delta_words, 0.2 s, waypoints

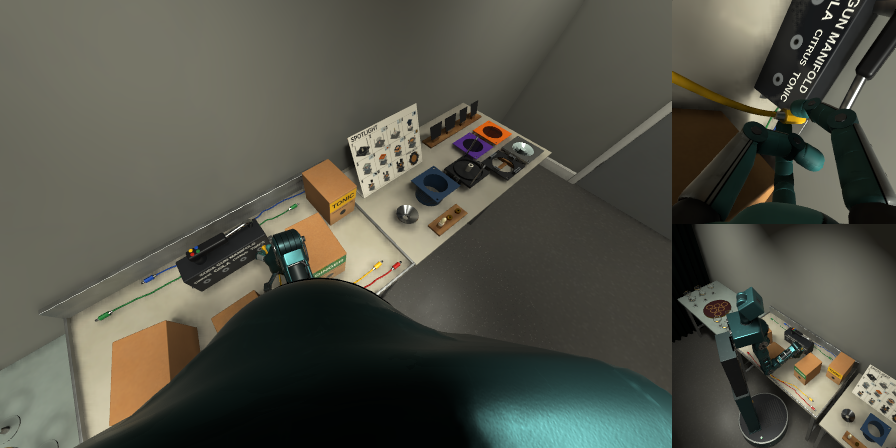R -227 714 313, -58 67 46, -39 -73 56, 24, tips 0 29 107, 15 8 154, -13 7 153. Base. Camera 1706, 0 86 51, 100 0 0

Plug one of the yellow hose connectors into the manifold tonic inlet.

R left 12 down 28 away 7 tipnear 6 cw 3 tipright 3 close 15t500500501i483490491m515491491 B500500500
